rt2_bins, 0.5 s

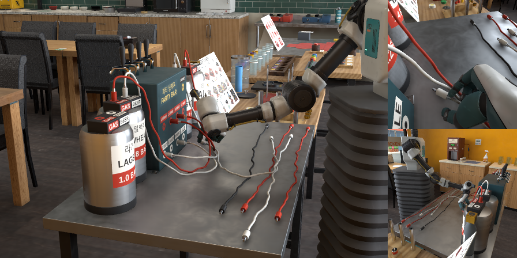R 526 -372 36, 39 -43 -82, -82 -57 -9, 11, tips 15 28 124, 16 65 125, 6 44 74, -10 40 66, -21 39 60. Base. Camera 726 1391 630, -9 -95 -30, -100 9 0

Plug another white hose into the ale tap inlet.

0 123 111 119 134 124 116 224 128 128 128 128 128 128 128 128 128 128 128 128 128 128 128 128 128 128
